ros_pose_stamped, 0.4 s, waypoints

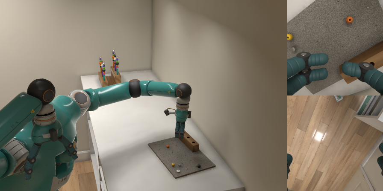R 278 -284 1167, -1 0 -100, 47 88 0, 126, tips 0 -75 146, 12 74 147, -12 74 147. L 537 392 912, -2 -1 -100, -8 100 -1, 17, tips 0 18 129, 12 -17 131, -12 -17 130. Base. Camera 780 -966 1772, -27 86 -43, 95 30 0
right_pose: {position: {x: 0.2780, y: -0.2839, z: 1.1670}, orientation: {x: -0.243, y: -0.970, z: 0.001, w: 0.003}}
right_gripper: {position: 0.1261}
right_thumb: {thumb_x: 0.0000, thumb_y: -0.0749, thumb_z: 0.1456}
right_index: {index_x: 0.0115, index_y: 0.0736, index_z: 0.1467}
right_middle: {middle_x: -0.0115, middle_y: 0.0736, middle_z: 0.1467}
left_pose: {position: {x: 0.5369, y: 0.3918, z: 0.9120}, orientation: {x: 0.042, y: -0.999, z: 0.003, w: 0.008}}
left_gripper: {position: 0.0175}
left_thumb: {thumb_x: 0.0000, thumb_y: 0.0176, thumb_z: 0.1291}
left_index: {index_x: 0.0115, index_y: -0.0170, index_z: 0.1306}
left_middle: {middle_x: -0.0115, middle_y: -0.0169, middle_z: 0.1304}
base: {forward: 0.0000, left: 0.0000, turn_left: 0.000}

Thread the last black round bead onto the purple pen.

right_pose: {position: {x: 0.2783, y: -0.2840, z: 1.1661}, orientation: {x: -0.243, y: -0.970, z: 0.001, w: 0.003}}
left_pose: {position: {x: 0.6448, y: 0.3067, z: 0.8422}, orientation: {x: 0.074, y: -0.997, z: 0.001, w: 0.008}}
left_gripper: {position: 0.0176}
left_thumb: {thumb_x: 0.0000, thumb_y: 0.0178, thumb_z: 0.1293}
left_index: {index_x: 0.0115, index_y: -0.0168, index_z: 0.1310}
left_middle: {middle_x: -0.0115, middle_y: -0.0168, middle_z: 0.1305}
base: {forward: 0.0000, left: 0.0001, turn_left: 0.000}
